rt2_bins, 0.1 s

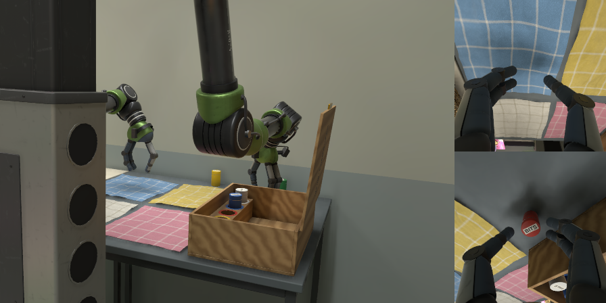R 572 -212 870, 0 0 -100, -58 -82 0, 52, tips 0 -35 146, 12 34 147, -12 33 147. L 574 219 888, 0 0 -100, -1 -100 0, 44, tips 0 31 146, 12 -30 147, -12 -30 147. Base. Camera -590 -529 1200, 92 35 -18, 36 -93 5

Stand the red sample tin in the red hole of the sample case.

0 128 128 126 128 128 128 149 128 128 128 128 128 128 128 128 128 128 128 128 128 128 128 166 128 128 128 128 128 128 128 128 128 128 128 128
